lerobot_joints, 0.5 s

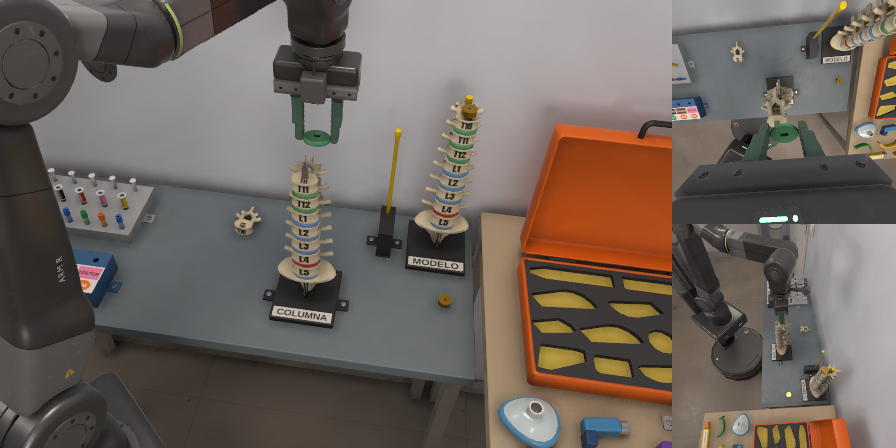R joints -16 23 68 0 89 -25, 542 69 391, 0 0 -100, 66 -75 0, 40. Torso joints 413. Base. Camera 110 -445 903, 47 50 -72, 75 -66 3
{"j1.pos": -15.8, "j2.pos": 23.0, "j3.pos": 67.5, "j4.pos": -0.2, "j5.pos": 89.5, "j6.pos": -25.4, "grip.pos": 36, "t1.pos": 412.6, "forward.pos": 0.0, "left.pos": 0.0, "turn_left.pos": 0.0}

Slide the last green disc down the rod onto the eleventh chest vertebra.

{"j1.pos": -17.2, "j2.pos": 21.6, "j3.pos": 68.8, "j4.pos": -0.1, "j5.pos": 89.7, "j6.pos": -23.5, "grip.pos": 32, "t1.pos": 412.6, "forward.pos": 0.1, "left.pos": -0.1, "turn_left.pos": 0.0}
